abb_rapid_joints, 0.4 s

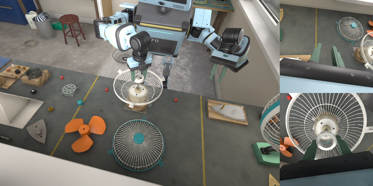R joints 134 13 -85 71 -81 101 -157, 576 -53 228, 1 1 -100, -60 80 0, 55. L joints 92 51 -22 117 -117 100 28, 563 316 296, 69 -15 -71, -21 -98 0, 30. Torso joints 345. Base. Camera 1164 59 797, -64 -11 -76, -21 98 4
T_ROB_R: MoveAbsJ [133.7,13.0,-84.5,71.1,-81.3,101.0,-157.0], vmax, fine, tool0;
T_ROB_R: g_MoveTo 54.6;
T_ROB_L: MoveAbsJ [92.5,50.5,-21.7,116.9,-117.4,100.4,28.4], vmax, fine, tool0;
T_ROB_L: g_MoveTo 29.7;
Set_torso [344.6];
Set_base [0.0,0.0,0.0];

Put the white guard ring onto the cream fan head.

T_ROB_R: MoveAbsJ [129.5,14.3,-86.3,74.4,-84.1,97.1,-155.9], vmax, fine, tool0;
T_ROB_R: g_MoveTo 45.2;
Set_base [0.1,0.0,0.0];
